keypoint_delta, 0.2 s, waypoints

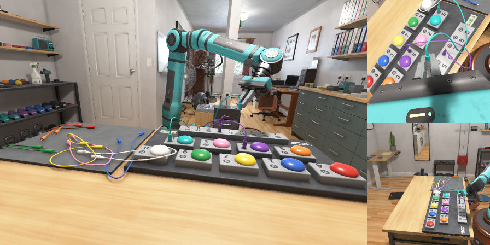R 226 120 667, -57 71 -41, -58 0 81, 11. Base. Camera 289, 1 29 96, 100 -3 0

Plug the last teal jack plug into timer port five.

R523569511490498509503498491 B500500500
